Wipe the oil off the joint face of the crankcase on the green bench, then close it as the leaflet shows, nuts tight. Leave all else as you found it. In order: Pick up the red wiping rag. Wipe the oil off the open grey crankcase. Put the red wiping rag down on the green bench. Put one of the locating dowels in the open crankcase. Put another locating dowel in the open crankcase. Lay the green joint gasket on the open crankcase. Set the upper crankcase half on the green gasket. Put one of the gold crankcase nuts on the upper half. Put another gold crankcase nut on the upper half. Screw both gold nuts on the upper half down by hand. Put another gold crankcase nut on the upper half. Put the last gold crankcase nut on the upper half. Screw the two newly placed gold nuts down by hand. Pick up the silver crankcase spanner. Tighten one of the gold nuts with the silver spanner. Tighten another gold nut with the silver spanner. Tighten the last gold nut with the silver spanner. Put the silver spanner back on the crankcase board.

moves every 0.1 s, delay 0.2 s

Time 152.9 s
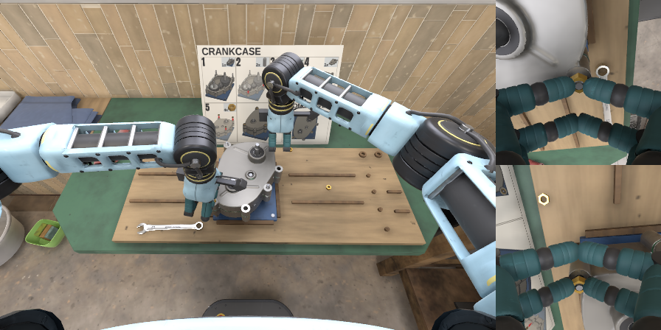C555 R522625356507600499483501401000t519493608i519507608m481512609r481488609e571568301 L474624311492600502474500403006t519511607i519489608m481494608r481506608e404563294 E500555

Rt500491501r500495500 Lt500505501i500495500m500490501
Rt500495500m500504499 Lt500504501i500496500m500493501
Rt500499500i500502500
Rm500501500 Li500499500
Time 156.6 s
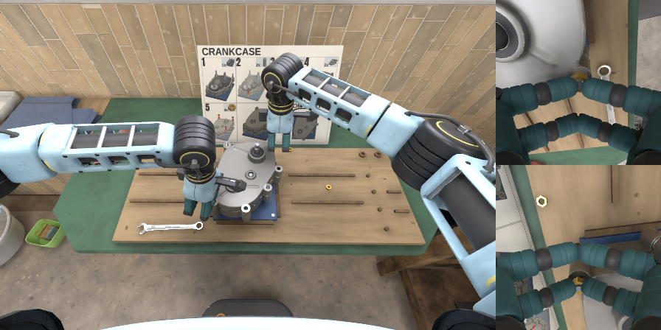C555 R522625356508600499481501402000t519492607i519507607m481510609r481490608e571569301 L474625312492600502473500404002t519510606i519491608m481494608r481506607e404562294 E500555

R500499499r500495501 Lt500507502i500493501m500493501r500507502
Rm500502500r500498500 Lt500503502i500496501m500495501r500506502
Ri500501500 Lt500500501
R500499499500498500500 L500499499500498500500
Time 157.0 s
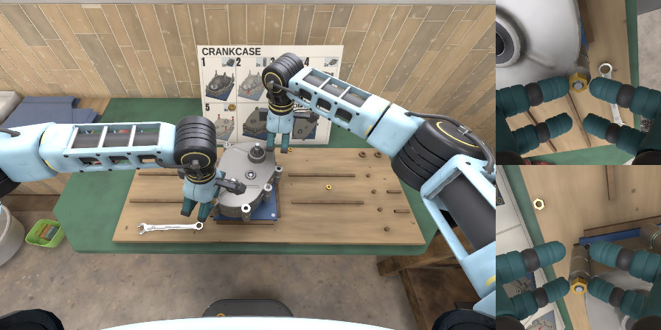C555 R522625356507600499480500402019t519482609i519517609m481517609r481483609e571569301 L474625311492600503471500404017t519518608i519484609m481486608r481514608e404563294 E500555

R501496501500487500500t500501500i500499500 L500496497500487500500t500499500
R501494503500472500500 L500494494500472500500
R500494506500455500500 L500494491500455500500
R498496508501443500500 L501497489500443500500
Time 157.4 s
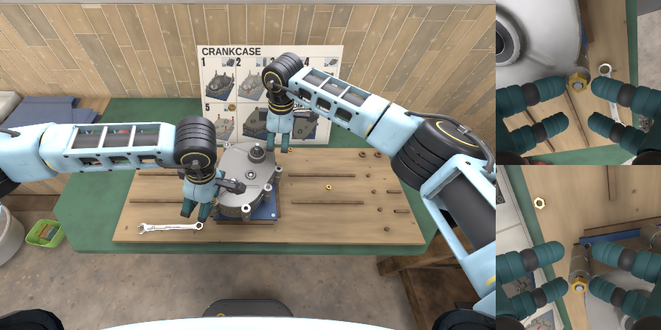C555 R522624356507600499488500401019t519482609i519518609m481517609r481483609e571568301 L474624311492600502478500402018t519517609i519483609m481484609r481516609e404563294 E500555

R497498509501436500500 L503499489500436500500e500505499
R495499509501433500500 L505500489500433500500
R493499507501432500500 L507500490500432500500
R491499505501432500500 L508499491500432500500
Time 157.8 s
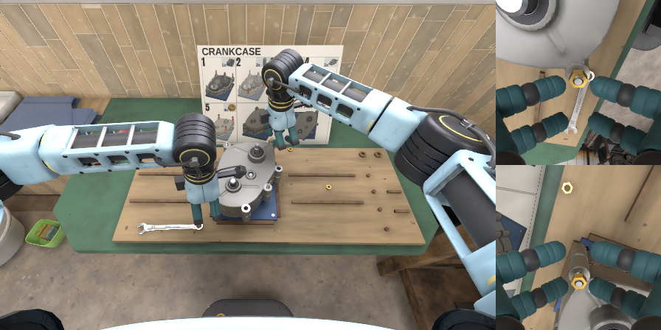C555 R521623360506600504551500414018t519483609i519517609m481517609r481483609e571566302 L474623308493600496543500410018t519517609i519483609m481484609r481516609e404565293 E500555

R490499503501432500500 L510499493500432500500
R490500501501434500500 L510500495500434500500
R491503500501442500500 L510503497500441500500
R493506499501452500500 L508506499500452500500
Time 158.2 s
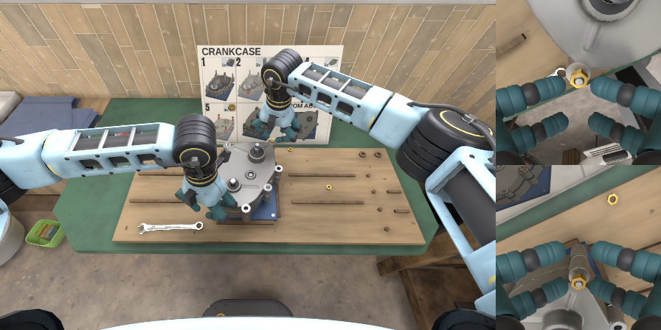C555 R518623362501600508597500478018t519483609i519517609m481517609r481483609e570564302 L477623305497600492595500469018t519517609i519483609m481484609r481516609e404568292 E500555

R496505498500470500500 L505506499500470500500
R498502498500485500500
L501501499501496500500
hold
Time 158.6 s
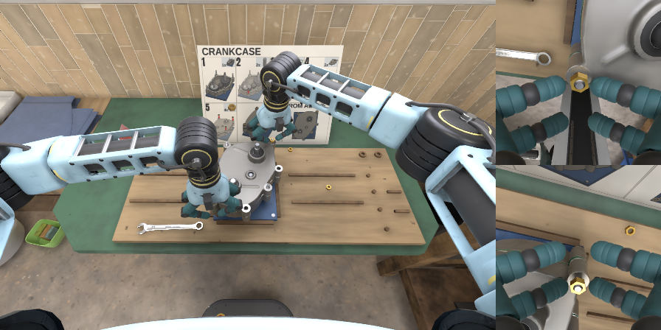C555 R515625362497600508596500530018t519483609i519517609m481517609r481483609e570564302 L480625305502600492598500521018t519517609i519483609m481484609r481516609e405570292 E500555

hold
R500500500t500505500i500495500m500495500r500505500 Lt500495500i500505499m500505500r500495500
L500499499499500500500
Rt500505500i500495500m500495500 Li500505500r500495500
